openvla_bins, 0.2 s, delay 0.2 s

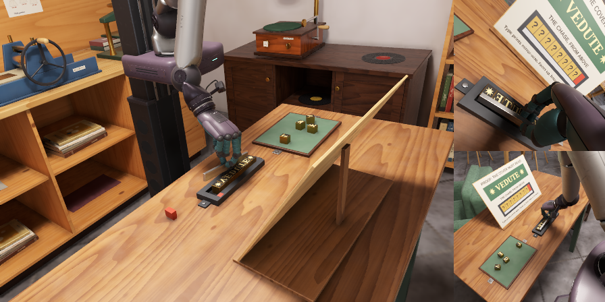R 1 26 929, 3 93 36, 78 20 -59, 5, tips 15 35 124, 23 55 125, 7 55 125, -10 42 58, -22 41 53. Base. Camera 528, -9 -87 -48

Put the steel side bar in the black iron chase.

128 131 130 128 128 128 0 128 128 128 128 128 128 128 128 128 128 128 128 128 128 128 128 128 128
